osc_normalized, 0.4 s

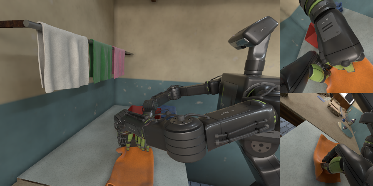R 452 80 69, 0 0 -100, 6 100 0, 0, tips 14 36 125, 21 50 126, 4 50 125, -13 48 122, -27 49 109. L 547 90 67, 0 0 -100, -26 96 0, 0, tips 16 -34 124, 21 -49 125, 3 -47 126, -13 -47 122, -28 -49 109. Base. Camera 347 701 487, 23 -95 -21, -97 -24 4

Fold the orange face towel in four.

[0.001, 0.003, 0.025, 0.000, 0.000, 0.000, 1.00, 0.000, 0.000, 0.000, 0.000, 0.000, 0.000, 0.000, 0.000, 0.000, 0.000, 0.000, 0.000, 0.000, 0.000, 0.000, 0.001, 0.006, 0.023, 0.000, 0.000, 0.000, 1.00, 0.000, 0.000, 0.000, 0.000, 0.000, 0.000, 0.000, 0.000, 0.000, 0.000, 0.000, 0.000, 0.000, 0.000, 0.000, 0.000, 0.000, 0.000]
